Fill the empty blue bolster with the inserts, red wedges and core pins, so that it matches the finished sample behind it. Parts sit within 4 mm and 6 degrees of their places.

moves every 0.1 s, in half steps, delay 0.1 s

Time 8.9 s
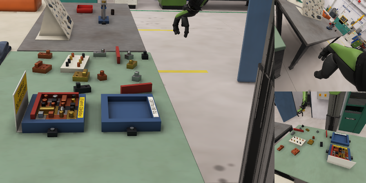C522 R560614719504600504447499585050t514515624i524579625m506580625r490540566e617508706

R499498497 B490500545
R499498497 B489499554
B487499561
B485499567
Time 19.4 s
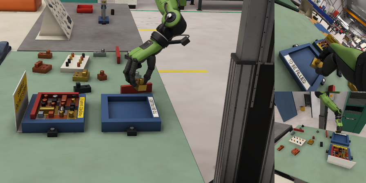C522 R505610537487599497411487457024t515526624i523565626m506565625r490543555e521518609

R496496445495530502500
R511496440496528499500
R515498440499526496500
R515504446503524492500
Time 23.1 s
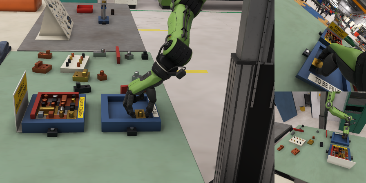C522 R507627515499600501400500491024t514526624i523565626m506565626r490543555e546555587

R503500497t501514497i500493498m500493498
R503500499t499500500i500499500m500499500
Rt500499500i500502500m500501500
R502498501t500498500i500503500m500503500
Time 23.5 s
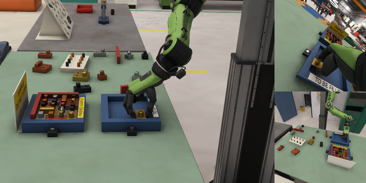C522 R507627515500600500400500491026t514524624i523566626m506566626r490543555e546555587

R502500501500500500500t500497500i500504500m500504500
R502496501
R502480501501502503500i500503500m500503500r500499501
R502462501501504504500t501500500i500501500r500499505
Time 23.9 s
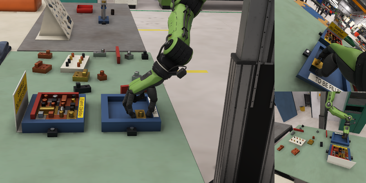C522 R508626515499600500400499492033t513522624i523570626m506570626r490543555e546555587

R502456501500504506500t501501500r500499506
R502454501502504507500r500500506
R502466501t501501500m501499499r500499505
R500480500501502503500r500499504
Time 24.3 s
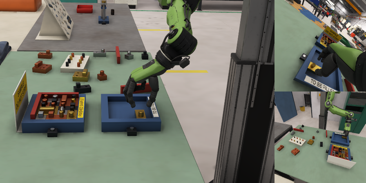C522 R508616515495600501400495494034t514522624i523571626m506571626r490542562e543552589

R500490500r500499503
Rr500499502
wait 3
Rt500499500i500502500
Rt500492502i499510502m499493496
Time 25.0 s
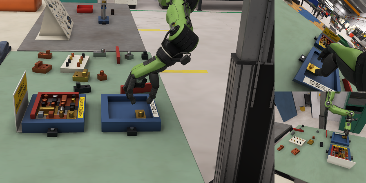C522 R508614515494600501400494495033t515523624i523571626m507570625r490540566e542552589

Rt500480501i496523501m498481479
Rt500471499i494528499m499474460
Rt500473497i494524496m501483458
Ri495513496m501495475
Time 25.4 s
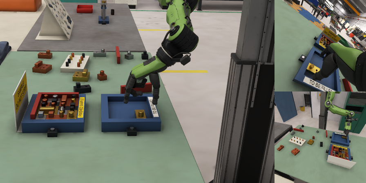C522 R508614515494600501400494495057t515499625i519597627m505546594r490540566e542552589

Rm501498491
Rm500499495
hold
B497500497
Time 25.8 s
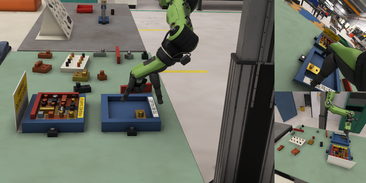C522 R508614515494600501400494495070t515488623i515601625m506543576r490540566e542552589

B490500487
B479501472
R499498508 B468501457
B459502447
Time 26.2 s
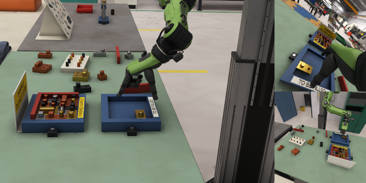C522 R503615529494600502400494501070t515488623i515601625m506543574r490540566e542552598

R498496510497500501500 B452503437
B448503431
B446503430
B446504429
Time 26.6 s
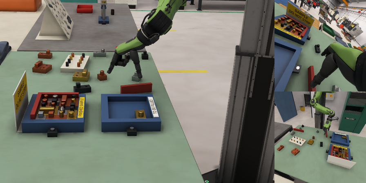C522 R492615580494600502402493520070t515488623i515601625m506543574r490540566e543551637

B449503432
B454503440
B461502450
R500500494 B470502462
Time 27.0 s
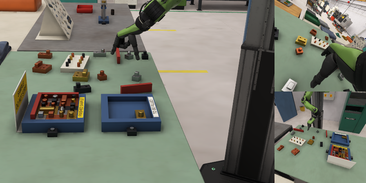C522 R492614632494600503408494540070t515488623i515601625m506543574r490540566e554551678

B481501476
B492501490
R497502490 B502501496
B511501494
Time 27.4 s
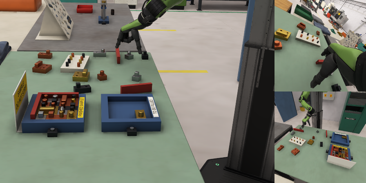C522 R495614647494600503411494545070t515488623i515601625m506543574r490540566e561551694

B518500487
B525500480
B532500476
R500500500 B539499472
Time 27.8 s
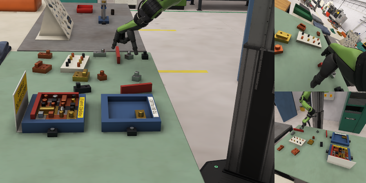C522 R491614645495600504412494548070t515488623i515601625m506543574r490540566e559552690

B546499467
B551499465
B556498462
R498502499 B560498458
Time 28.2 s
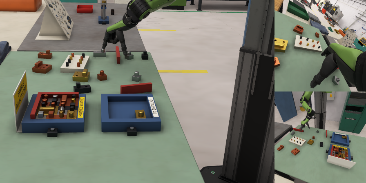C522 R478614642495600504418494556070t515488623i515601625m506543574r490540566e551551682

B565497457
B568497454
B569497454
B570496454
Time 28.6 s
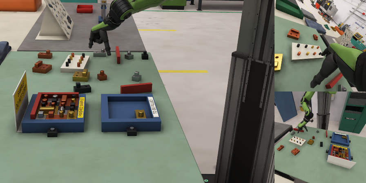C522 R462614642496600505426494567070t515488623i515601625m506543574r490540566e540551672

B571496453
B571496456
B569497457
B567497458
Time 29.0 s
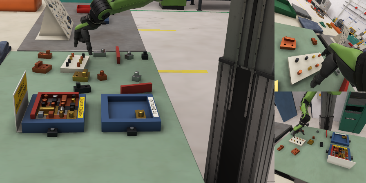C522 R444614643497600506436494577070t515488623i515601625m506543574r490540566e526551662

B564497459
B560497462
B556498466
R502498501500500500500 B551498470
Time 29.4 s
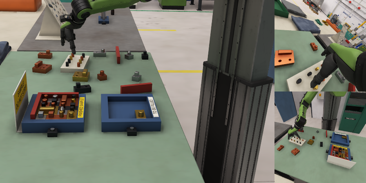C522 R429615647497600506446494584070t515488623i515601625m506543574r490540566e512551654

B545498472
B539498475
B532499481
B525499486
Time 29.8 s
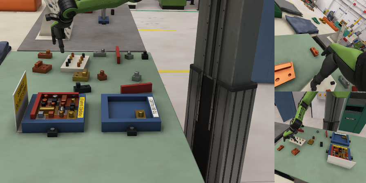C522 R418614650498600506454494588070t515488623i515601625m506543574r490540566e501551650

R502498501 B517499490
B510499494
hold
hold
